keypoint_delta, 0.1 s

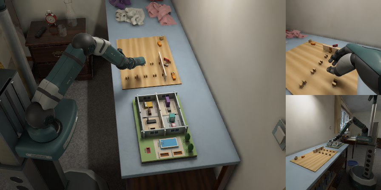R -32 1095 1324, -15 76 64, 97 -3 25, 13, tips 15 33 124, 24 61 125, 6 61 125. Base. Camera 1214, 0 72 69, 100 0 0

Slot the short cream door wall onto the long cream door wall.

R549501507503499503513499502t500500500i500500500m500500500 B500500500
